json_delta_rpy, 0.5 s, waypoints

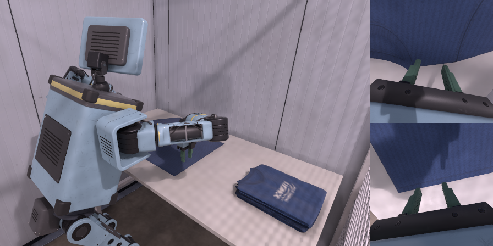R 462 -174 861, -1 -1 -100, 100 -1 -1, 47. L 454 459 856, -1 0 -100, -100 0 1, 49. Base. Camera -365 -880 1560, 69 60 -41, 67 -74 2

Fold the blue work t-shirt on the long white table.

{"right": {"position": {"x": 0.4, "y": 3.3, "z": -8.6}, "rotation": {"roll": 0.0, "pitch": -0.2, "yaw": 1.2}}, "left": {"position": {"x": 0.0, "y": 0.0, "z": -4.0}, "rotation": {"roll": 0.0, "pitch": -0.1, "yaw": 0.0}}, "base": {"forward": -0.2, "left": 0.1, "turn_left": 0.0}}
